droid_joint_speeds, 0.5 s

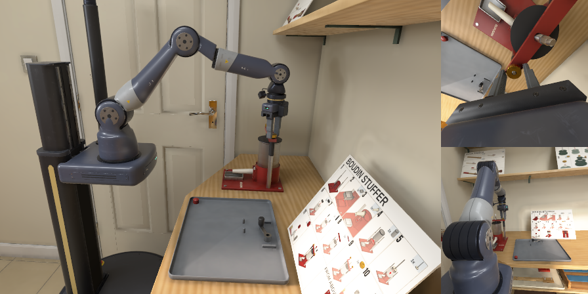R joints -4 52 50 0 78 43, 649 38 237, 0 0 -100, 64 77 0, 38. Torso joints 555. Base. Camera 507 -1006 546, -5 94 -33, 100 6 2

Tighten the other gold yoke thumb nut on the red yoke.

[0.00, 0.00, 0.00, 0.00, 0.00, -1.24, 1.00, 0.000, 0.000, 0.000, 0.000]
